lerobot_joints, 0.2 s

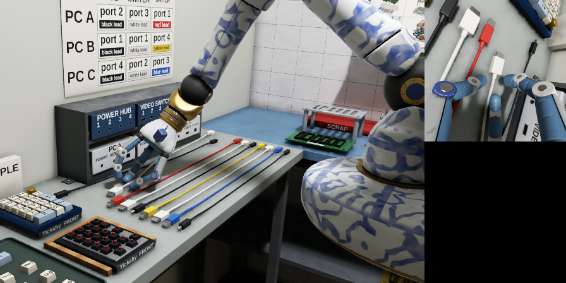R joints -6 45 4 108 -93 -30 105, 570 219 22, 29 59 -76, 95 -5 32, 28, tips 0 -22 147, 19 11 147, -19 11 147. Torso joints 511. Base. Camera -35 862 383, 50 -82 -29, -84 -54 6
{"j1.pos": -6.2, "j2.pos": 45.1, "j3.pos": 3.9, "j4.pos": 107.8, "j5.pos": -92.6, "j6.pos": -29.9, "j7.pos": 104.8, "grip.pos": 20, "thumb_x.pos": 0.0, "thumb_y.pos": -22.4, "thumb_z.pos": 147.1, "index_x.pos": 19.1, "index_y.pos": 10.7, "index_z.pos": 146.7, "middle_x.pos": -19.0, "middle_y.pos": 10.9, "middle_z.pos": 146.7, "t1.pos": 511.2, "forward.pos": 0.0, "left.pos": 0.0, "turn_left.pos": 0.0}

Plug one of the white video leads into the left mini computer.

{"j1.pos": -6.5, "j2.pos": 44.6, "j3.pos": 3.7, "j4.pos": 108.4, "j5.pos": -93.3, "j6.pos": -29.7, "j7.pos": 105.2, "grip.pos": 21, "thumb_x.pos": 0.0, "thumb_y.pos": -23.3, "thumb_z.pos": 147.7, "index_x.pos": 18.4, "index_y.pos": 10.4, "index_z.pos": 146.2, "middle_x.pos": -18.3, "middle_y.pos": 10.4, "middle_z.pos": 146.2, "t1.pos": 511.1, "forward.pos": 0.2, "left.pos": -0.2, "turn_left.pos": 0.0}
